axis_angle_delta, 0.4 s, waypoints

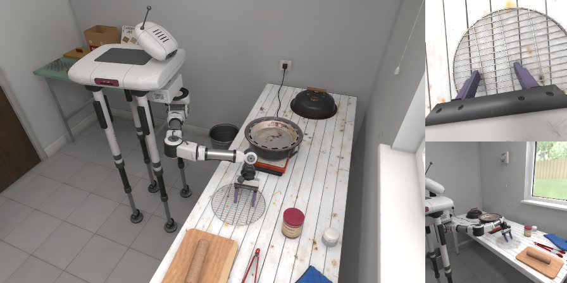R 702 -415 16, -1 -48 -87, -100 1 1, 72. Base. Camera 847 -1322 1118, -23 75 -62, 96 27 -4

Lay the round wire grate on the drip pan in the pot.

position: 0.0 0.0 -0.3; rotation: 0.73 0.12 0.67 0.1; gripper: 5.8
base: 0.0 0.0 0.0
